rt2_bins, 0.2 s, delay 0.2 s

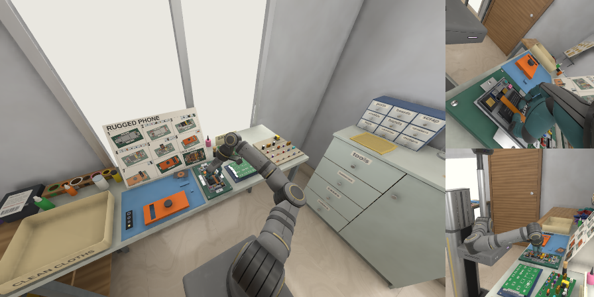R 454 -58 870, 0 0 -100, 1 100 0, 4, tips 14 27 90, 15 52 91, 6 37 58. Base. Camera 16 119 1440, 69 -35 -63, -46 -89 0

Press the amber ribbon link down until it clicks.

0 128 128 128 128 128 128 240 128 128 128 128 128 128 128 128 131 128 128 128
